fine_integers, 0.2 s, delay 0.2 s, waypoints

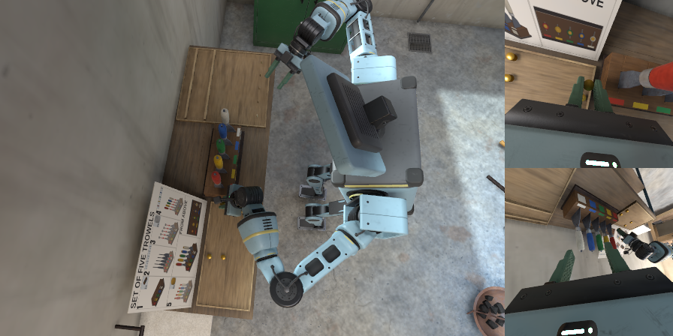R 392 -241 308, 51 57 -65, -75 66 0, 56. L 540 209 116, 50 0 -86, 0 -100 0, 19. Base. Camera 425 428 1282, 1 -31 -95, -99 -11 2
39247,-24131,30822,-9557,21055,4391,5642,54002,20937,11583,30301,94,8161,1875,0,0,0

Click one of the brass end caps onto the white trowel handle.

39237,-24084,30832,-9558,21054,4391,5719,52576,16568,14304,30286,-47,8110,0,28,-2,4
